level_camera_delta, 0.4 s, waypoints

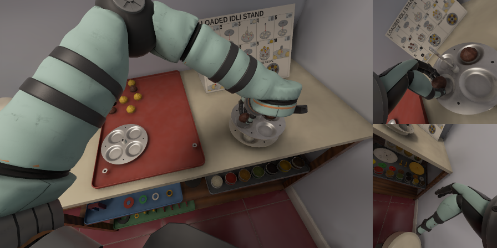R 454 435 -43, -9 100 -4, 38 7 92, 81, tips 13 -10 103, 18 89 104, 3 90 105. L 162 400 328, 0 100 0, 10 0 -100, 28, tips 12 -18 104, 20 -59 105, 6 -60 106. Base. Head 22 41. Camera 508, -6 79 61, 100 8 0

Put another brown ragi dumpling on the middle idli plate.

R500500500501500499500 L500516500500500500498t500500500 B500500500
